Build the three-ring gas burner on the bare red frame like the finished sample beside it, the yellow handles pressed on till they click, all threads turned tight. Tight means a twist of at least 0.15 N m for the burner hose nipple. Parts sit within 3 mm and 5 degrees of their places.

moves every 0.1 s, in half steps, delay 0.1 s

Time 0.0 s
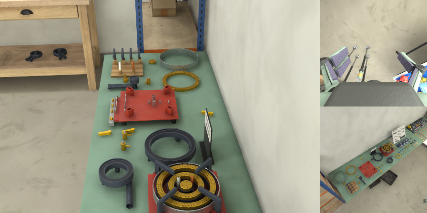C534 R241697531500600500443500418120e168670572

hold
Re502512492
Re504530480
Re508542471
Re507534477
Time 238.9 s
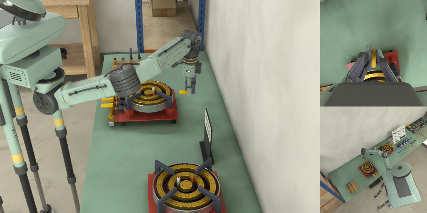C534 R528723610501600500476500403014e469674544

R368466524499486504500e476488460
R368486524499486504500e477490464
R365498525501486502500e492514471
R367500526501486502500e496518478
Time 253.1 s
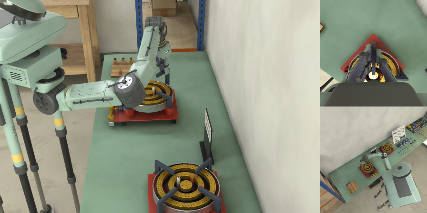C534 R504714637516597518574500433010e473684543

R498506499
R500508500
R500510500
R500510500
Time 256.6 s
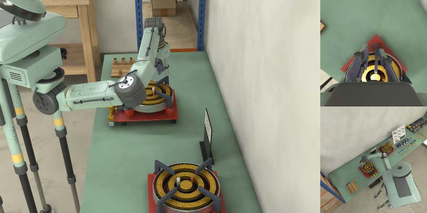C534 R502716641516597519577500437028e473685545

R457502612502472499500
R453500626502468499500
R452500630502468499500e510494607
R450500629502468499500e503494609
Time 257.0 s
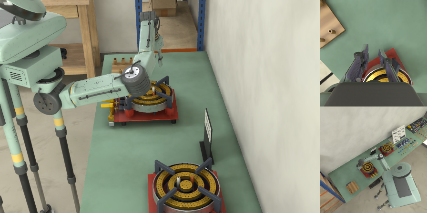C534 R493716664512597522588500453028e477684562

R450500629502468499500e497498610
R452500628504468499500e491502610
R452500630504468499500
R450500627502468499500
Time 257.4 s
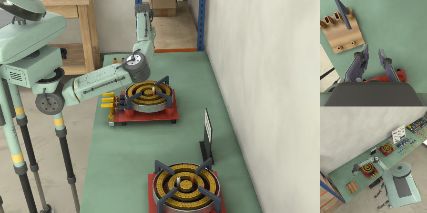C534 R483716691507596526597500475028e476683586

R451500625502468499500
R456502616504470499500
R460504609504472499500e454506601
R471512579504480499500e465504571
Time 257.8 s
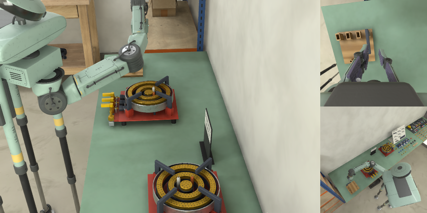C534 R473716716500596528600500497028e469685610

R481522551502488499500e478508539
R496528522502494499500
R500524506
R502514499
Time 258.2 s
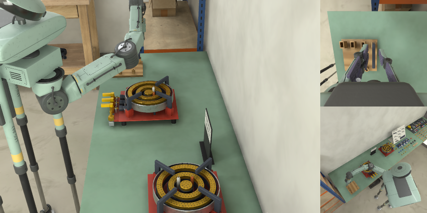C534 R469721725498596529600500505028e463687621

hold
hold
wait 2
R500502500
R500508500
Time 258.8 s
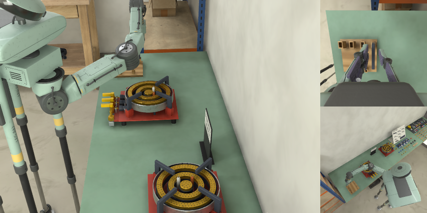C534 R469722725499596529600500505028e464688620

R500518500
R500526500
R498532499
R498530499
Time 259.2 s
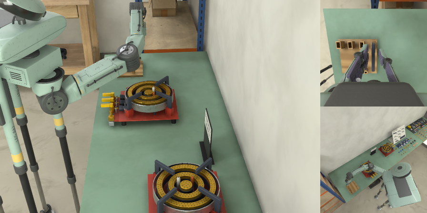C534 R469726725499596529600500505028e465690620

R500524500
R502512501
hold
R500502500
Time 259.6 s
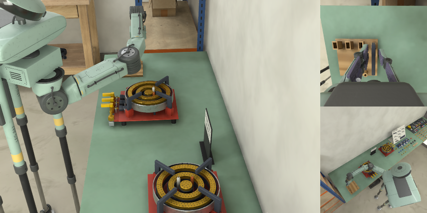C534 R469730725499596529600500505028e466692619

R500502500500500500472
R500500500
hold
hold
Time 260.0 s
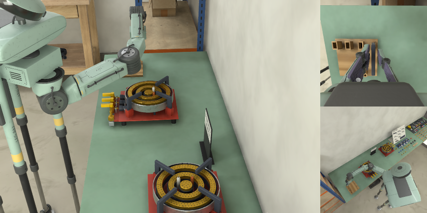C534 R469730725499596529600500505018e466693619

hold
hold
hold
hold
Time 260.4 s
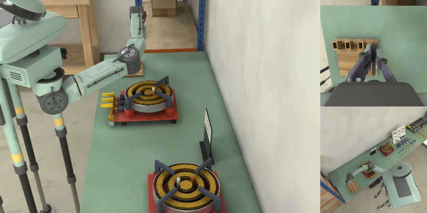C534 R469730725499596529600500505010e466693619

hold
hold
R500492500
R500482500
R498456499e491472504
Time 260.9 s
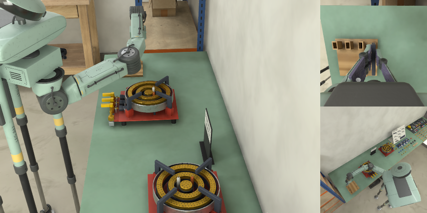C534 R469730725499596529600500505010e466692619

R499432496e487458502
R499410481500496500500
R497408460500490500500
R497424426500482500500
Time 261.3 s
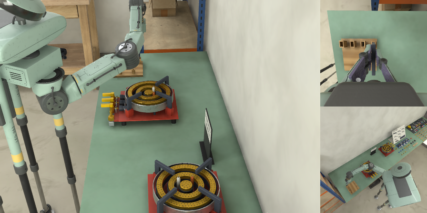C534 R469717724498596529600500506010e464686620

R495446396498474501500e537482415
R494470377496470501500e544498400
R493488367496466501500e544508386
R494500363496464501500e539520387
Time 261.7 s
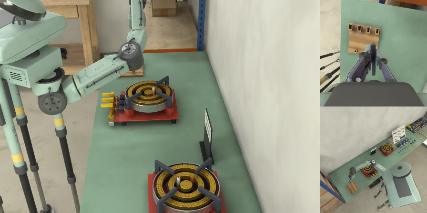C534 R468705705494596528598499522010e471681604

R494500365496466501500e530522392
R494500365496466501500e522524390
R494500365496466501500e509502384
R493500367496466501500e500498385
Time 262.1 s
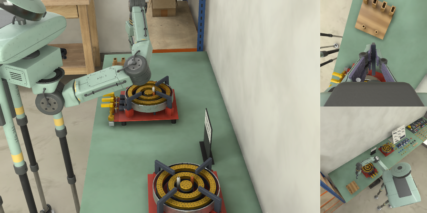C534 R467705677488596524589499545010e478686580

R493500367496466499500e488488378
R493502367496466499500e482496382
R494500377498468501500e472486390
R497504405498474501500e475492415
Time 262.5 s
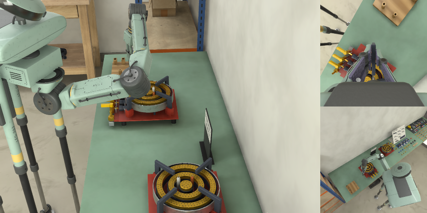C534 R466705649485597520576499565010e476684556

R498508435498484499500e483500445
R499526468498492499500e496518472
R500540487e502526486
R499538498e504522495
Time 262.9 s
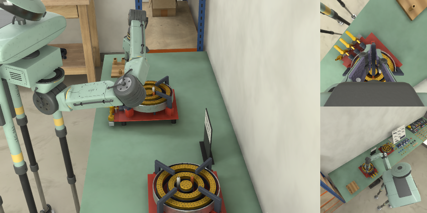C534 R465708635482597516567500574010e472685542

R500526500e502514494
R500512500
R500504500
hold
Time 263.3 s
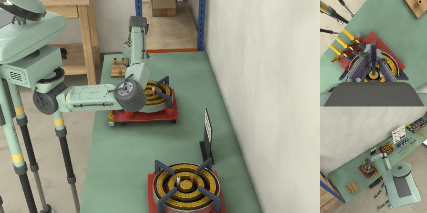C534 R465714635482597516567500574010e473688541

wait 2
R500500500
R502502501500498500500
R502504501
R500508500
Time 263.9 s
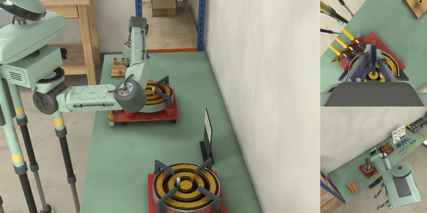C534 R465714635482597516567500575010e473689541

R500510500
R500510500
R500510500
R500510500
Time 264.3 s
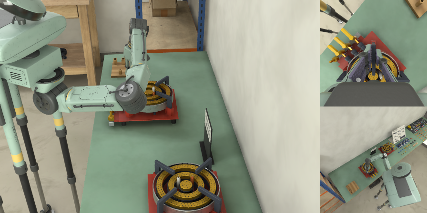C534 R465716635482597516566500575010e473690541

R500512500
R500512500
R500510500
R500510500
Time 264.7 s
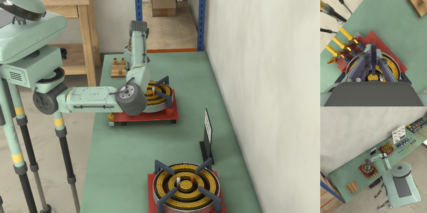C534 R465719635482597516566500575010e474692541

R500510500
R500510500
R500510500
R500510500
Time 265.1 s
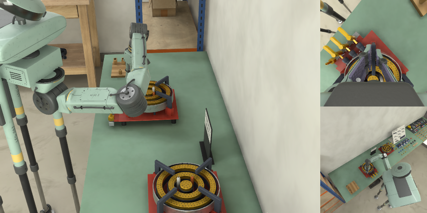C534 R465721635482597516566500575010e474693540

R501510498
R501510498e498502493
R500510500e498500493
R500508500501500498500
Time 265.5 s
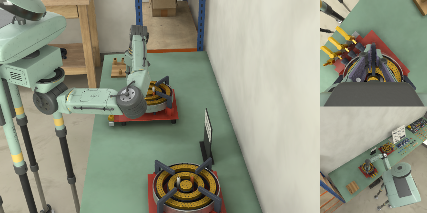C534 R465724635482597516566500575010e474695540

R500504500
hold
hold
hold
R500500500
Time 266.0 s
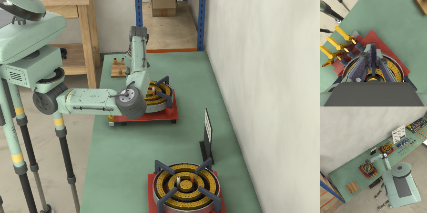C534 R465724635482597517566499575010e473695539

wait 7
R500500500500500500512
hold
hold
hold
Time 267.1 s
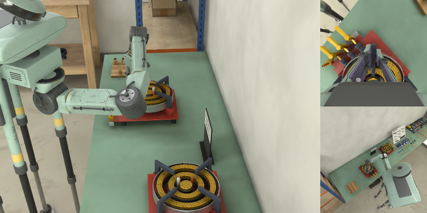C534 R465724635482597517566499575014e473695539

hold
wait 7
R500498500
R500496500
hold
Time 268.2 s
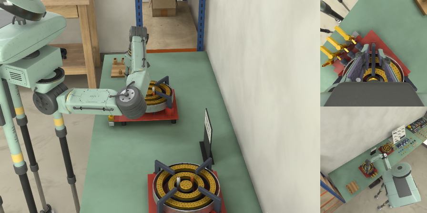C534 R465724635482597517566499575022e473695539

hold
hold
R500496500
R500488500500500500540
R500464500500500500540
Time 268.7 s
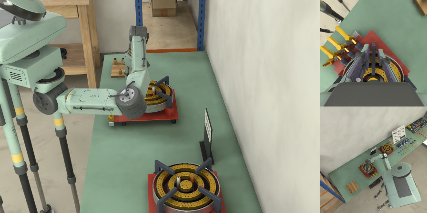C534 R465724635482597517566499575022e473694539

R498438499498500499540
R495420496497500497540e494448515
R492416493495500494540e490440514
R489428488493500494540e486442511
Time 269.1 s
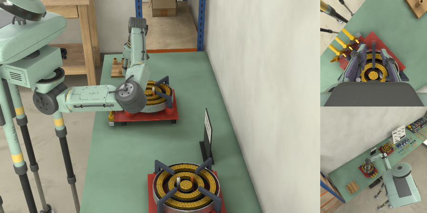C534 R465713634483597516566500575043e473688541

R485448487492500493540
R485472487492500491540
R484488485492500491540
R484498485492500491540
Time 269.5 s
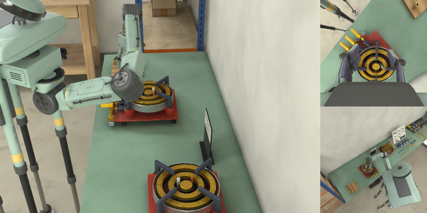C534 R462701632488599511566500575079e470678543

R484500485490500491533
R486502485490500491500
R486500485492500491500
R485500487493500494500
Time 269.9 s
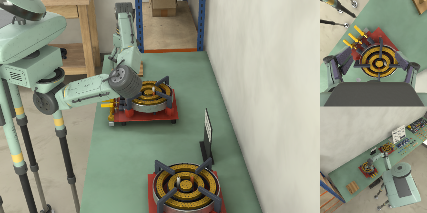C534 R459701629495600504566500575113e469674543

R488500490493500494500
R492500493
R495498496497500497500
R499500498
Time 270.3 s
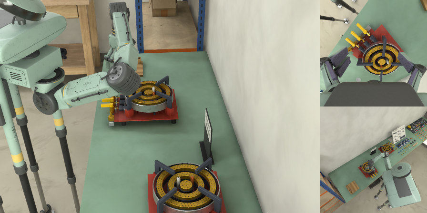C534 R456701627500600501566500575120e467672543

hold
hold
hold
hold
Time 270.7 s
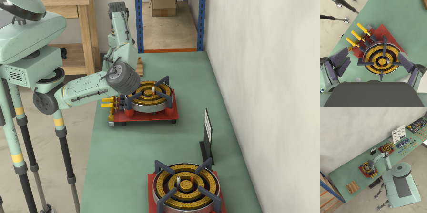C534 R456701626500600500566500575120e467671543

hold
hold
R500502500
hold
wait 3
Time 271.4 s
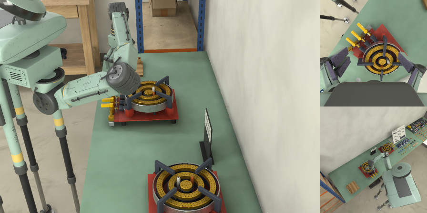C534 R456701626500600500566500575120e467671543

hold
hold
hold
hold
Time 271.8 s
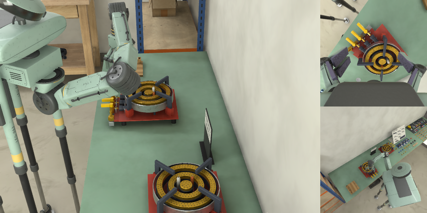C534 R456701626500600500566500575120e467671543

hold
hold
hold
hold
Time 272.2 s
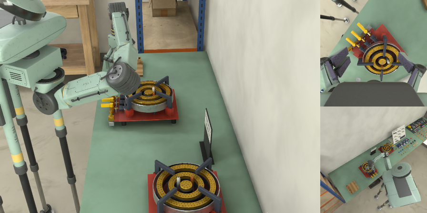C534 R456701626500600500566500575120e467671543

done
